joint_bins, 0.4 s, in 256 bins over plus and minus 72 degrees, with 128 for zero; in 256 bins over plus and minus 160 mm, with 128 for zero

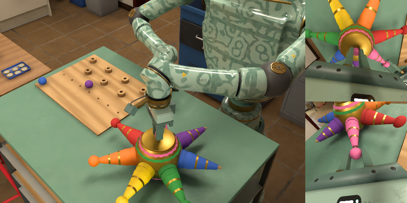R joints 30 54 -65 132 17 -50 -118, 409 -108 921, 66 53 -53, 63 -78 0, 32. L joints 89 3 -78 56 115 -116 62, 574 23 1013, 2 0 -100, -47 -89 0, 16. Torso joints 355. Base. Camera 1050 468 1700, -54 -53 -65, -69 72 -2

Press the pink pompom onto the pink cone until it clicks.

132 123 127 124 132 126 126 48 128 129 128 130 128 128 129 0 128 128 128 128
